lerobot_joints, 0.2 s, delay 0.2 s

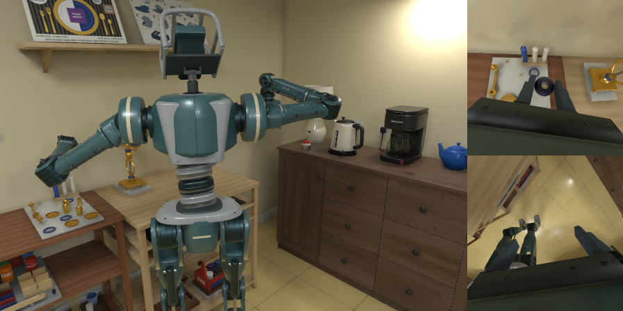R joints 114 84 -88 129 -71 108 -132, 299 -335 409, 0 0 -100, 0 -100 0, 110. L joints -16 58 23 98 -133 55 18, 457 594 225, 66 25 -71, 35 -94 -1, 37. Torso joints 482. Base. Camera -1086 27 696, 95 -14 -28, -15 -99 -2
{"right_j1.pos": 114.2, "right_j2.pos": 84.0, "right_j3.pos": -88.4, "right_j4.pos": 129.5, "right_j5.pos": -71.0, "right_j6.pos": 107.7, "right_j7.pos": -131.5, "right_grip.pos": 100, "left_j1.pos": -16.3, "left_j2.pos": 58.2, "left_j3.pos": 23.5, "left_j4.pos": 97.7, "left_j5.pos": -133.1, "left_j6.pos": 54.5, "left_j7.pos": 18.1, "left_grip.pos": 33, "t1.pos": 482.0, "forward.pos": 0.0, "left.pos": 0.0, "turn_left.pos": 0.0}

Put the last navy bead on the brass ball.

{"right_j1.pos": 114.2, "right_j2.pos": 84.1, "right_j3.pos": -88.4, "right_j4.pos": 129.5, "right_j5.pos": -71.0, "right_j6.pos": 107.7, "right_j7.pos": -131.6, "right_grip.pos": 100, "left_j1.pos": -9.7, "left_j2.pos": 59.7, "left_j3.pos": 15.7, "left_j4.pos": 112.0, "left_j5.pos": -137.7, "left_j6.pos": 64.7, "left_j7.pos": 29.1, "left_grip.pos": 23, "t1.pos": 482.1, "forward.pos": 0.1, "left.pos": -0.1, "turn_left.pos": 0.0}
